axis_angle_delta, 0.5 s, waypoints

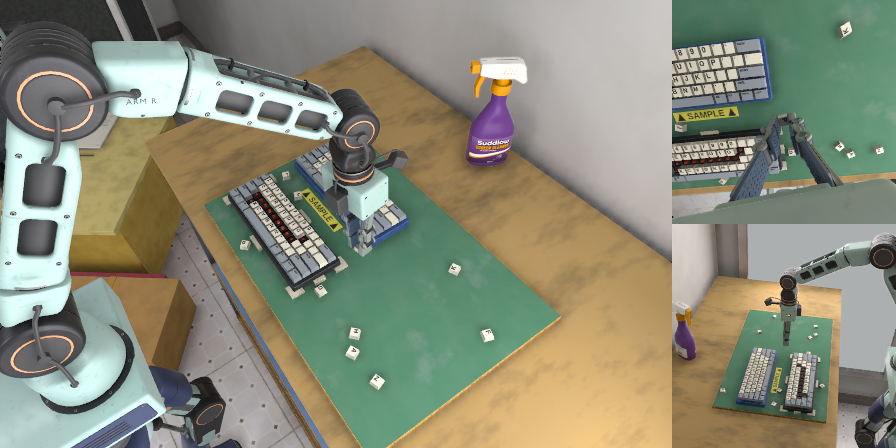R 525 -62 1054, 1 0 -100, 15 -99 0, 16. Base. Camera 243 -511 1754, 30 56 -77, 83 -55 -8

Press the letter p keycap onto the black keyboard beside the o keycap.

position: -4.2 6.4 0.0; rotation: -0.01 0.00 1.00 51.1; gripper: 1.5
base: 0.0 0.0 0.0
